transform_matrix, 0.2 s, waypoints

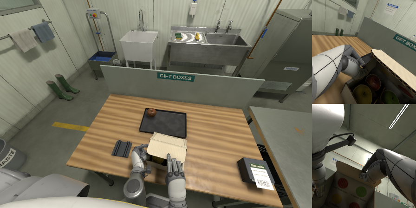R 324 8 235, 94 30 -18, 18 1 98, 0, tips 17 42 133, 18 56 135, 7 47 72, -11 44 64. L 387 121 135, 76 -41 -51, -48 -88 -1, 0, tips 17 -43 134, 18 -59 135, 7 -48 68, -11 -47 60. Camera 128 19 779, 66 17 -73, 24 -97 0
right matrix: -0.293 0.181 0.939 0.324 0.955 0.013 0.296 0.008 0.041 0.983 -0.177 0.235; gripper: 0.000; thumb: 0.017 0.042 0.133; index: 0.018 0.056 0.135; middle: 0.007 0.047 0.072; ring: -0.011 0.044 0.064
left matrix: 0.445 -0.476 0.758 0.387 -0.250 -0.879 -0.405 0.121 0.860 -0.009 -0.511 0.135; gripper: 0.000; thumb: 0.017 -0.043 0.134; index: 0.018 -0.059 0.135; middle: 0.007 -0.048 0.068; ring: -0.011 -0.047 0.060

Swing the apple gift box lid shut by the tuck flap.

right matrix: -0.295 0.085 0.952 0.326 0.955 0.006 0.296 0.010 0.019 0.996 -0.083 0.218; thumb: 0.018 0.061 0.126; index: 0.023 0.033 0.125; middle: 0.007 0.047 0.069; ring: -0.011 0.045 0.062
left matrix: 0.445 -0.482 0.755 0.387 -0.252 -0.876 -0.411 0.121 0.860 -0.007 -0.511 0.136; thumb: 0.018 -0.060 0.128; index: 0.022 -0.037 0.125; middle: 0.007 -0.048 0.069; ring: -0.011 -0.046 0.060
